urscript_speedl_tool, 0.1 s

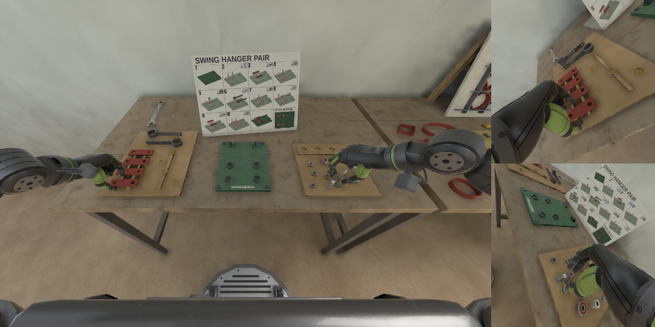R 279 396 283, -4 100 5, -64 -7 76, 22, tips 15 28 124, 24 65 125, 6 65 125, -10 40 66, -21 39 60. L -400 424 289, -1 100 3, 0 3 -100, 21, tips 15 -22 124, 15 -72 126, 6 -43 75, -10 -40 66, -22 -39 60. Base. Head 0 50. Camera 462, 0 76 64, 100 0 0

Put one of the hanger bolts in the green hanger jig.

speedl(in_tool([-0.009, -0.006, -0.001, 0.00, 0.00, 0.00]), a=5) # right
rq_move(197) # right
set_thumb([0.000, 0.000, 0.000]) # right
set_index([0.000, 0.000, 0.000]) # right
set_middle([0.000, 0.000, 0.000]) # right
set_ring([0.012, -0.001, -0.002]) # right
set_little([0.000, 0.000, 0.000]) # right
speedl(in_tool([0.000, 0.000, 0.000, 0.00, 0.00, 0.00]), a=5) # left
rq_move(199) # left
set_thumb([0.000, 0.000, 0.000]) # left
set_index([0.000, 0.000, 0.000]) # left
set_middle([0.000, 0.000, 0.000]) # left
set_ring([0.000, 0.000, 0.000]) # left
set_little([0.000, 0.000, 0.000]) # left
set_base([0.000, 0.000, 0.00])
set_head([0.00, 0.00])
